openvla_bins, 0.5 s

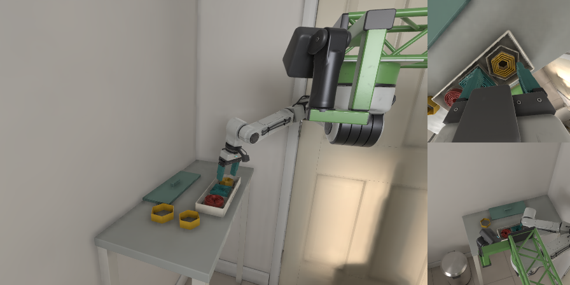R 58 145 932, -17 91 39, 73 -14 66, 76. Camera 434, 4 -97 -25

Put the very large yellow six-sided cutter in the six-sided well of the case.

87 141 50 122 95 107 207
